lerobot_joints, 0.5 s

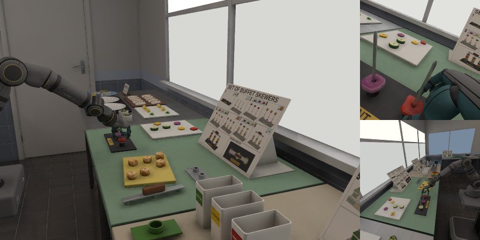R joints -8 26 6 100 36 15 -11, 572 187 51, 0 42 -91, 100 0 0, 27, tips 13 12 105, 13 67 106, 6 37 62. Torso joints 487. Base. Camera 367 -1153 473, 32 91 -25, 94 -34 -1
{"j1.pos": -8.1, "j2.pos": 26.1, "j3.pos": 6.2, "j4.pos": 99.5, "j5.pos": 36.2, "j6.pos": 15.0, "j7.pos": -10.8, "grip.pos": 34, "thumb_x.pos": 12.5, "thumb_y.pos": 12.1, "thumb_z.pos": 104.7, "index_x.pos": 12.6, "index_y.pos": 66.8, "index_z.pos": 105.7, "middle_x.pos": 5.5, "middle_y.pos": 36.7, "middle_z.pos": 61.9, "t1.pos": 487.3, "forward.pos": 0.0, "left.pos": 0.0, "turn_left.pos": 0.0}

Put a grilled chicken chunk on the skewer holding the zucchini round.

{"j1.pos": -7.3, "j2.pos": 21.1, "j3.pos": -2.9, "j4.pos": 100.0, "j5.pos": 33.0, "j6.pos": 18.7, "j7.pos": -3.1, "grip.pos": 33, "thumb_x.pos": 12.3, "thumb_y.pos": 12.4, "thumb_z.pos": 104.7, "index_x.pos": 12.6, "index_y.pos": 66.5, "index_z.pos": 105.7, "middle_x.pos": 5.5, "middle_y.pos": 36.8, "middle_z.pos": 61.7, "t1.pos": 487.3, "forward.pos": 0.0, "left.pos": 0.0, "turn_left.pos": 0.0}
